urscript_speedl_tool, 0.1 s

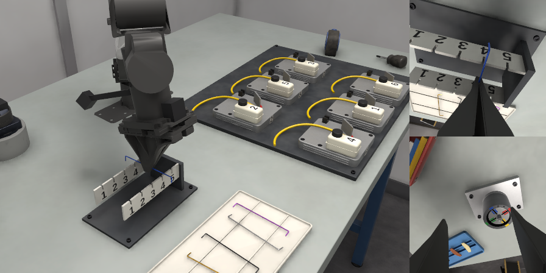R -281 360 225, 4 100 -6, 67 2 75, 75. L -92 414 559, 17 96 -22, 58 8 81, 0. Camera 483, 0 54 84, 100 -1 0

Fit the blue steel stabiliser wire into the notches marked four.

speedl(in_tool([0.000, 0.000, 0.000, 0.00, 0.00, 0.00]), a=5) # right
rq_move(0) # right
speedl(in_tool([0.009, -0.002, 0.028, 0.00, 0.00, 0.00]), a=5) # left
rq_move(255) # left
